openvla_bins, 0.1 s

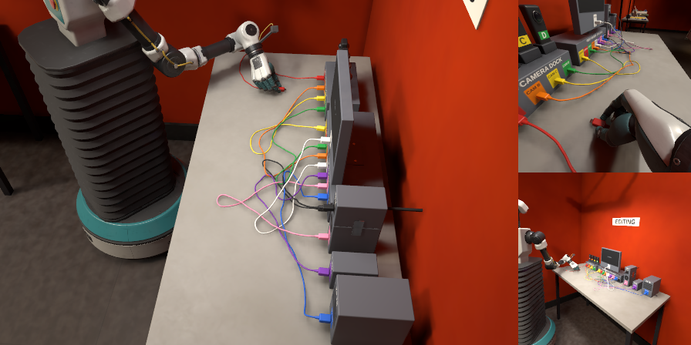R 70 -313 1755, 56 60 58, -9 73 -68, 4, tips 16 32 125, 15 60 126, 6 43 74, -10 40 66, -21 39 60. Base. Camera 1089, 0 -68 -73

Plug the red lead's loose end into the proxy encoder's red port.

129 125 120 128 128 128 0 129 133 127 129 124 127 128 128 127 128 128 127 128 128 128 128 128 128
